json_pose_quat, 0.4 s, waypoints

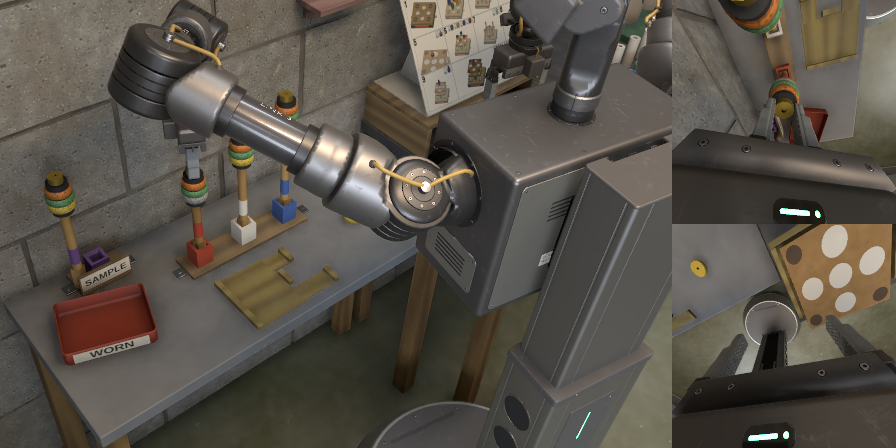R 358 -199 1045, 0 0 -100, 0 -100 0, 110. L 506 420 975, 0 0 -100, -97 25 0, 24. Base. Camera -554 767 1850, 62 -39 -68, -49 -87 6
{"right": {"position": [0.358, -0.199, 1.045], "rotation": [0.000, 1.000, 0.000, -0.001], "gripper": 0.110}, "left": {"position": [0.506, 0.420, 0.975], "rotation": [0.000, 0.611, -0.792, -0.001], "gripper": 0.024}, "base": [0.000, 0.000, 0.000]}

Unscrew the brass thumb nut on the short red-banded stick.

{"right": {"position": [0.358, -0.199, 1.046], "rotation": [0.000, 1.000, 0.000, 0.000]}, "left": {"position": [0.505, 0.420, 0.975], "rotation": [-0.001, 0.904, -0.427, -0.001], "gripper": 0.000}}
